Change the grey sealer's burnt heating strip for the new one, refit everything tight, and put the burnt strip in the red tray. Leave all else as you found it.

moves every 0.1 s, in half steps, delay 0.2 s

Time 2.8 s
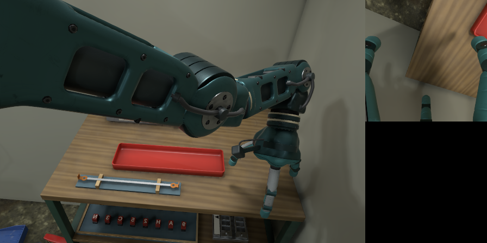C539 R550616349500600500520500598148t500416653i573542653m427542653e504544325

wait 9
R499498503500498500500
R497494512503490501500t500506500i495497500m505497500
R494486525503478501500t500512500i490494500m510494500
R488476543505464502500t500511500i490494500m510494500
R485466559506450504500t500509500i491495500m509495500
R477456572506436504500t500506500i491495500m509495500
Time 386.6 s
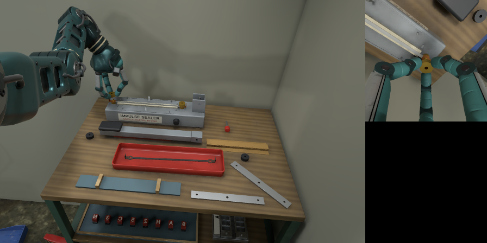C539 R443617438501600500400501497018t500483652i516509653m485509653e435564373

R502520499
R502520499
R500514500
R500508500
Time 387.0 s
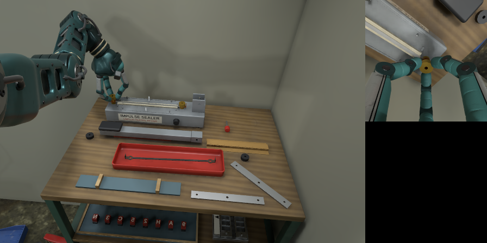C539 R443620438500600501400500496018t500483653i515509652m485509653e436566372

hold
Rt500504498i496497498m505496497
hold
Rt500502499i498499499m502498499
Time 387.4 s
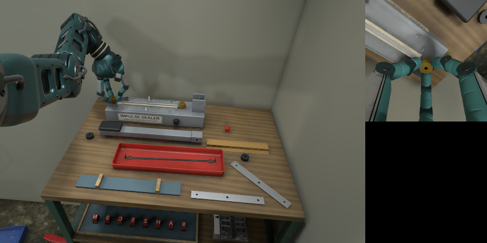C539 R443621438500600500400500496018t500483653i515509652m484509653e436565372

Rt500500501i499500500m500500501
Rt500499500i501500500m499501500
Rt500498500i502501500m499501500
Rt500498500i502501500m498501500
Rt500498500i503501500m498501500
Rt500498500i501501500
hold
R500494500
R500484500
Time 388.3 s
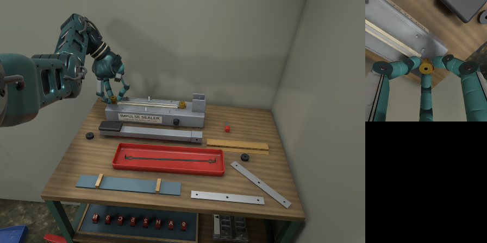C539 R443622438500600500400500496026t500479653i518510652m481511653e436566372

R500478500
R500474500
R500478500
hold
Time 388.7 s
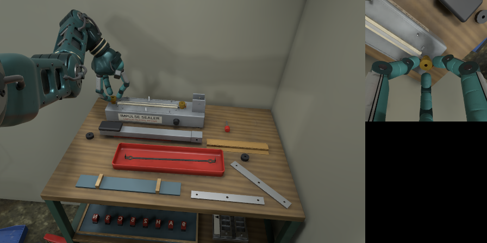C539 R443618438500600500400500496026t500479653i518510652m481511653e436565372

hold
hold
R500500500500466500500t500506499i496498500m506497499
R500502500500434500500
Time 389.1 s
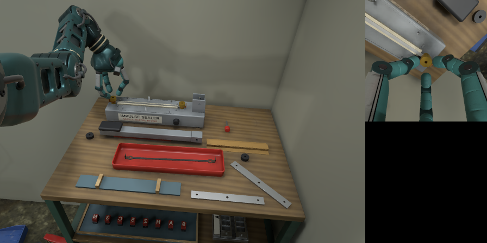C539 R443616438500600500400500496026t500479653i518510652m481511653e436565372

R499504498500420500500t500506500i496498500
R500500500500422500500t500504500i496498500m504497500
R502500499500424500500t500504500i496498500m504498500
R502502499500430500500t500505500i496498500m504498500
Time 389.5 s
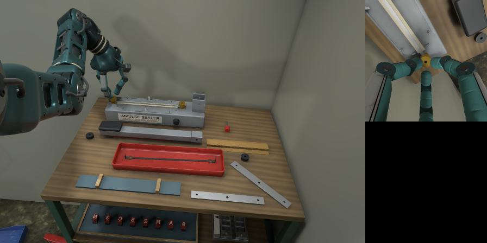C539 R443616438500600500411500454015t500485652i514508652m486508652e437573367

R502502499500434500500t500505500i496497500m504498500
R500500500500438500500t500505500i496497500m504498500
R500500500502444499500t500505500i496497500m504498500
R502502499502450499500t500504500i495497500m505497500
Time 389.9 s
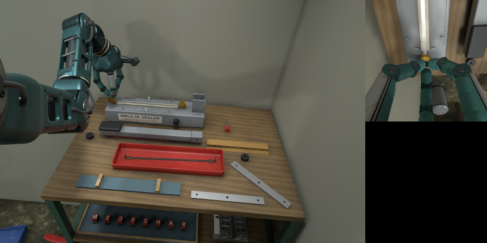C539 R443617438500600500445500416004t500491652i510506653m491505653e440581362

R500502500501458502500t500502499i498499499m502499499
R500504500499468503500t500505497i494496496m506496496
R502520499500482500500t500506497m507496496
R500536500500502500500
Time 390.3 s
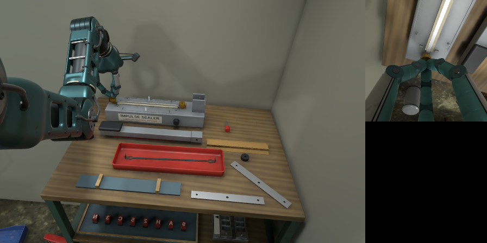C539 R443617438500600500476500403000t500493653i508504653m492504653e443584360

R499530498498548501500i494497497
R499528498496594502500t500507497i491495496m509495496
R497530499496620500500
R497530499496624500500
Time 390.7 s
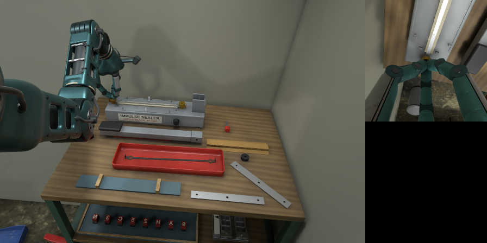C539 R443619438499600502460501408000t500494653i507504652m493504652e443584360

R497530499496624500500
R498526501496616500500
R500510500496578500500
R500492500497528499500
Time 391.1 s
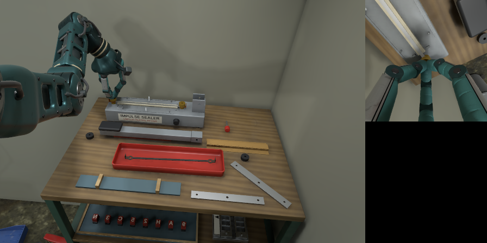C539 R443619438499600502404500471000t500494653i507504652m494504653e437573367

R500488500497464499500
R499490498500412500500
R500494496500384500500
R503496497502378499500
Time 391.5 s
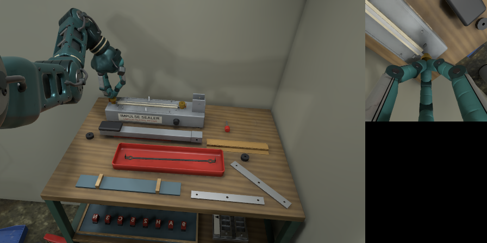C539 R443618439499600499403499474000t500493653i507504653m493504653e436568371

R502500499502376499500
R503504501500382500500
R503518501500422500500
R502534499501474502500t500506498i494497497m506497497
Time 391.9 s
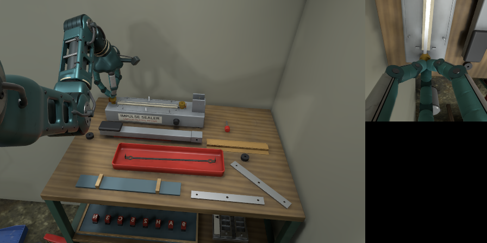C539 R443617438500600500459500409000t500493653i507504653m493504653e441582361

R499532498500538500500t500505498
R499530498498590501500t500507496i492495495m508495495
R499530498494618501500
R497530499494626501500
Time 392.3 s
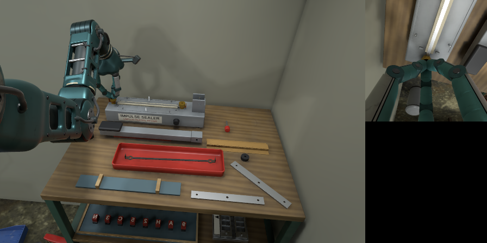C539 R443618438500600502462502407000t500493653i507504653m494504653e443584360

R497530499496626500500
R497528499496620500500t500507497
R499512498496584500500
R499494498497534499500
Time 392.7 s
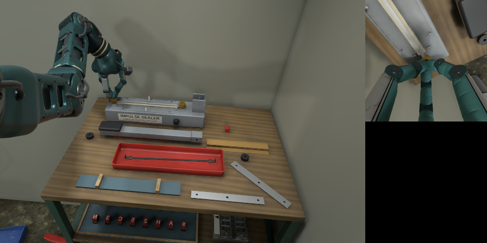C539 R443619438499600502405500469000t500494652i507504652m494504652e437574367

R497488499497470499500
R499488498499414498500
R502492495500384500500
R504498494502378499500
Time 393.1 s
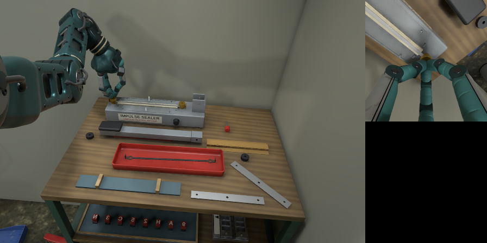C539 R443618439499600500403499476000t500493653i507504653m493504653e436568371

R504500498502378499500
R503504501500380500500
R501516502500418500500
R500534500t500505498i494497497m506497497
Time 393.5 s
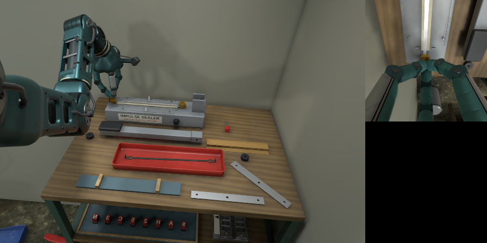C539 R443617438500600500456500410000t500493653i507504653m493504653e441582361

R499532498500532500500
R498530496498586501500t500507497i492495496m508495496
R499530498494618501500
R499530498494626501500
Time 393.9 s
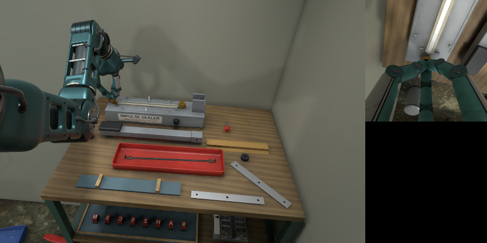C539 R443619438500600502464502407000t500494653i507504652m493504652e443584359

R499530498496626500500
R497528499496620500500
R499514498496588500500
R499496498
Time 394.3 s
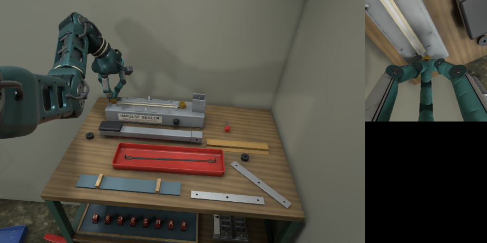C539 R443619438499600502406500467000t500494653i507504652m493504653e437574367

R499488498497476499500
R499490498499420498500
R500494496500388500500
R502496495500378500500
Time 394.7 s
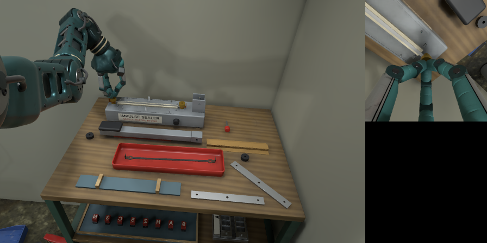C539 R443618439499600500403499477000t500493653i507504653m493504653e436568371

R504498498502378499500
R503502501502378499500
R501516502502412499500
R500534500t500505498i494497497m506497497
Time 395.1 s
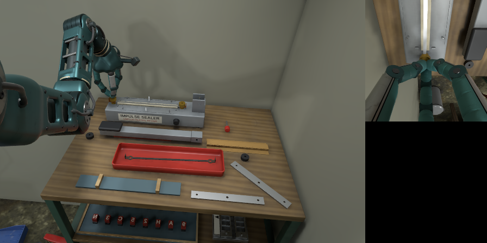C539 R443617438500600500455500411000t500493653i507504653m493504653e440581362

R501534497498526501500
R501530497496582502500t500507497i492495496m508495496
R499530498494616501500i492495495m508495495
R499530498494626501500
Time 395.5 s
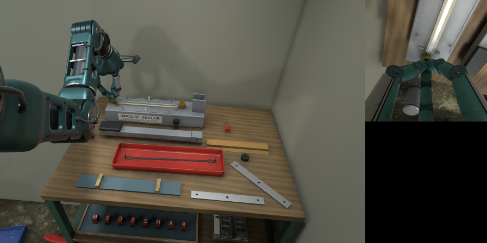C539 R443619438499600502466502406000t500494653i507504653m493504653e443584359

R499530498496626500500
R498530496496622500500t500507497
R498516496496592500500
R498496496496546500500
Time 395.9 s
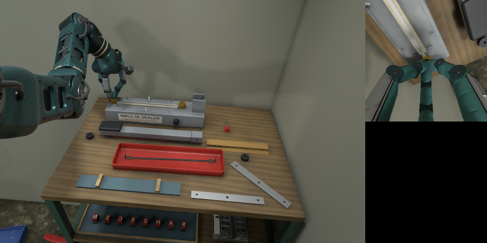C539 R443619439499600502406500465000t500494653i507504652m493504653e437574367

R497490499497484499500
R499490498499426498500
R499492494500390500500
R502496495500378500500
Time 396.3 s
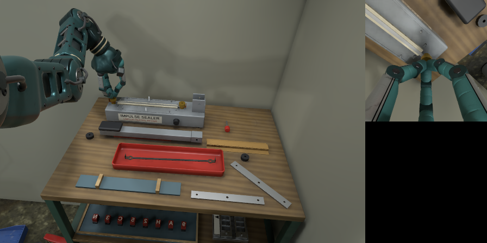C539 R443618439499600500402499480000t500494653i507504652m493504653e436568371

R504500498502376499500
R503502501502378499500
R503500501502408499500
R503498501502456499500t500505497i494497497m506497497
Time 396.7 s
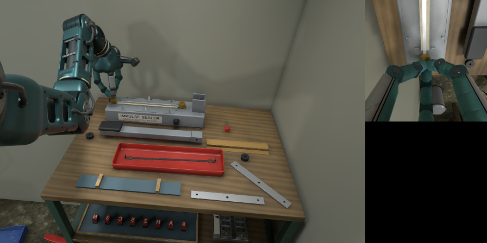C539 R443617438499600500453500412000t500494653i507504652m493504653e440581362

R502500499500488500500
Ri495497497m505497497
hold
R500514500
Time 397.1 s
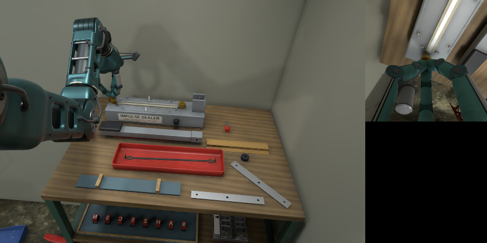C539 R443617438500600500482500402000t500493653i507504653m493504653e444584360

R499532498t500504497
R499534498498532501500
R498530496498578501500t500506497i493496496m507496496
R499528498496612500500i492495496m508495496
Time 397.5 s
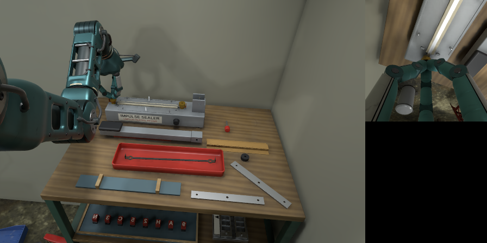C539 R443619438500600501480501402000t500493652i507504652m493504652e444585359

R497528499494624501500
R497528499496624500500t500508497
R497528499496618500500
R499518498496594500500
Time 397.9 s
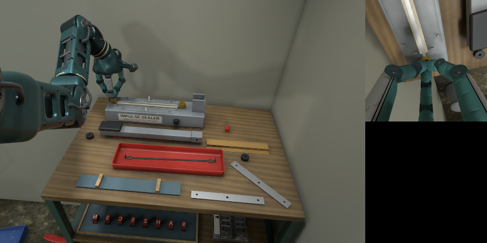C539 R443619438499600501417500444000t500494652i507504652m494504652e439578364

R499500498496550500500
R497488499497494499500t500507497
R497488499500434500500
R500492496500394500500
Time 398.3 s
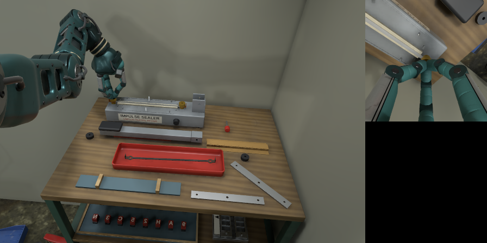C539 R443618438499600500400499493000t500493653i507504652m493504653e436566372

R504496494500380500500
R504500498500378500500
R503502501500378500500
R501510502502400499500
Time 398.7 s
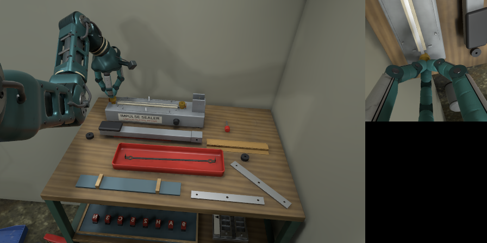C539 R443617438499600500431499427000t500493653i507504652m493504653e438578364

R501528502503446501500
R502536499501506502500t500505498i494497498m506497498
R500530496498568501500t500506498i493496497m507496497
R498530496494608501500t500507497i492495496m508495496
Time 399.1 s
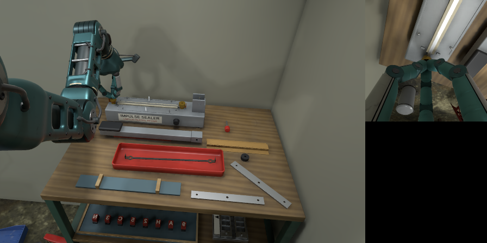C539 R443619439499600501480501402000t500494653i507504652m493504652e444584359

R499530498494624501500
R499530498494624501500
R499530498496620500500
R499524498496604500500
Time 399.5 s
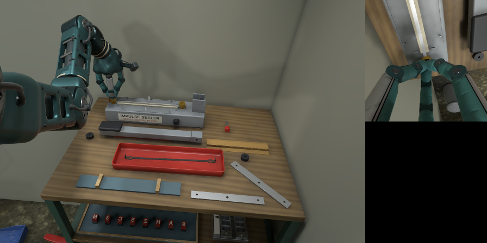C539 R443619439499600502420500440000t500494653i507504653m493504653e439579363

R499506498495562498500
R497490499495508498500
R497490499497446499500
R500492496500402500500
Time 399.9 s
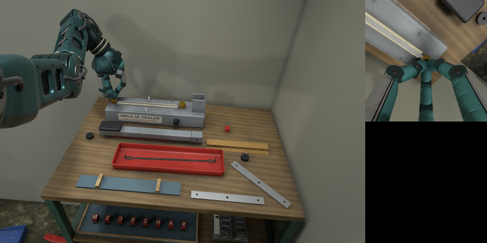C539 R443619438499600500400499493000t500493653i507504653m493504653e436566372

R503496492502382499500
R503496497502376499500
R503500501500376500500
R502508504500392500500
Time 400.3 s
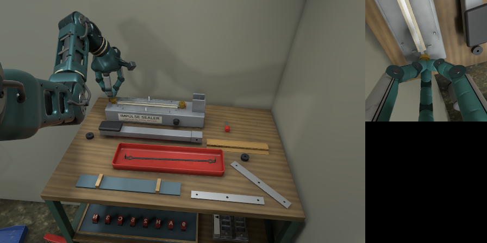C539 R443617438499600500428499431000t500493653i507504653m493504653e438577365

R503524501502436499500
R501534497503492501500t500505497i494497497m506497497
R500530496498556501500
R498530496495602502500t500507496i492495495m508495495
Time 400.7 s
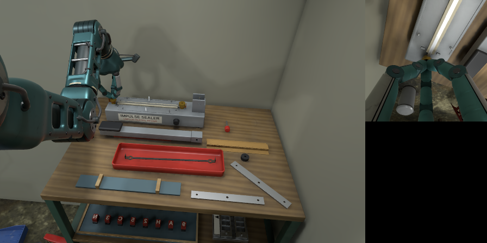C539 R443619439500600501481501402000t500494653i507504653m493504653e444584359

R499530498494624501500
R499530498496626500500t500508497
R497530497496622500500i492495496
R497526497496610500500
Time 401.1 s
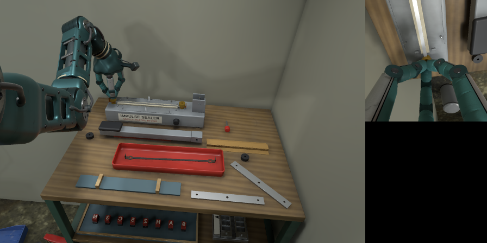C539 R443619439499600502422500437000t500494652i507504652m494504652e439580363

R497508497496570500500
R497492497496520500500
R497490499497458499500
R499490498500408500500
